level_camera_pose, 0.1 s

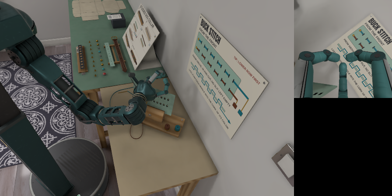R 102 589 671, 71 -17 69, 58 -41 -70, 16, tips 0 -17 136, 14 8 137, -14 8 136. Base. Camera 889, 3 74 67, 100 -4 0
R525647418571483569558459430016t500500500i500500500m500500500 B500500500

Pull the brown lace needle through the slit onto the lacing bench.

R522652412575489566564485425016t500499501
